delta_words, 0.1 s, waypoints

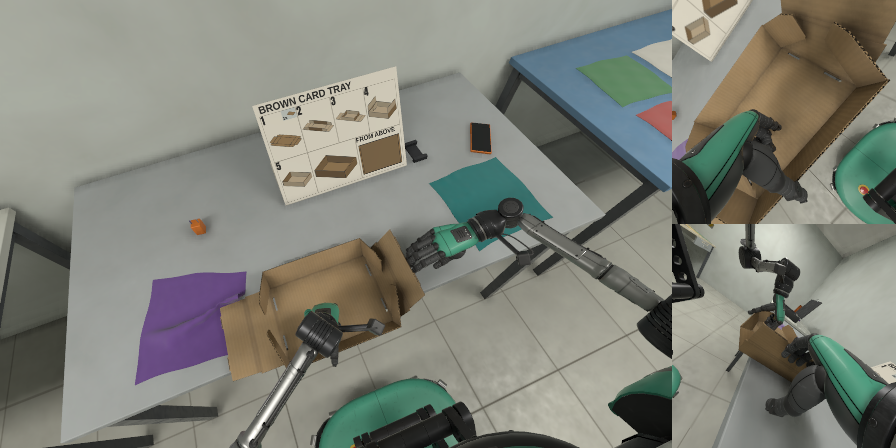R 195 721 306, -47 87 -16, -82 -50 -28, 70, tips 15 5 125, 21 90 125, 4 89 125, -12 90 121, -27 90 109. L -37 769 151, 3 95 -31, 8 -32 -95, 70, tips 15 12 123, 14 -102 125, 6 -44 74, -10 -40 66, -21 -39 59. Base. Camera 1601, -3 86 51, 100 4 0

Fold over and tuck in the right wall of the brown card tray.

R away 1 tipaway 0 close 1t500500500i499500500m500500500r500500500l500501500 L left 9 down 6 near 1 tipnear 2 cw 10 open 1t500500500i503494498m500500500r500500500l500500499 B500500500
